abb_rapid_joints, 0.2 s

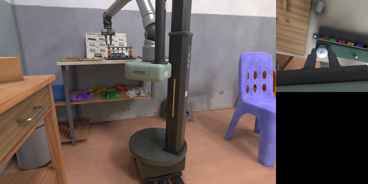R joints 39 30 30 90 -16 64 -158, 559 -164 939, 0 0 -100, -46 -89 0, 27. Torso joints 421. Base. Camera -402 906 876, 51 -82 -26, -85 -52 -1
MoveAbsJ [38.9,29.9,29.9,90.0,-15.9,64.3,-157.7], vmax, fine, tool0;
g_MoveTo 27.5;
Set_torso [421.1];
Set_base [0.0,0.0,0.0];

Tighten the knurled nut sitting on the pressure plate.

MoveAbsJ [38.0,29.6,28.5,90.1,-15.2,64.0,-152.5], vmax, fine, tool0;
g_MoveTo 0.5;
